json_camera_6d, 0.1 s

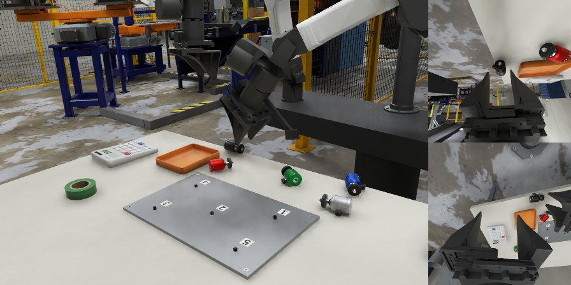R -17 -190 1026, -1 95 31, 46 28 -84, 75. L 76 -11 915, -38 59 71, -73 28 -62, 44. Camera 354, -5 -94 -34
{"right": {"position": [-0.017, -0.190, 1.026], "rotation": [0.888, -0.139, 0.439, 0.461, 0.281, -0.842], "gripper": 0.075}, "left": {"position": [0.076, -0.011, 0.915], "rotation": [0.569, 0.756, -0.323, -0.729, 0.282, -0.624], "gripper": 0.044}}

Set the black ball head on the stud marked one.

{"right": {"position": [-0.016, -0.190, 1.026], "rotation": [0.888, -0.139, 0.439, 0.461, 0.281, -0.842], "gripper": 0.075}, "left": {"position": [0.075, -0.011, 0.916], "rotation": [0.564, 0.760, -0.323, -0.732, 0.280, -0.621], "gripper": 0.044}}
